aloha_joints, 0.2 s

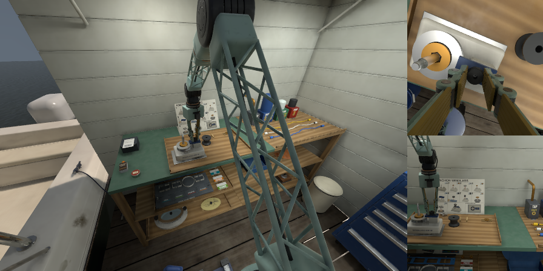R joints 2 39 92 0 49 164, 859 -26 167, 0 0 -100, 24 -97 0, 30. Torso joints 153. Base. Camera 64 181 722, 79 -27 -55, -33 -94 0
[0.031, 0.681, 1.599, 0.001, 0.864, 2.865, 0.17, 0.153, 0.000, 0.000, 0.000]

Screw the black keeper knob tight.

[0.031, 0.681, 1.599, 0.001, 0.863, 2.926, 0.23, 0.153, 0.000, 0.000, 0.000]
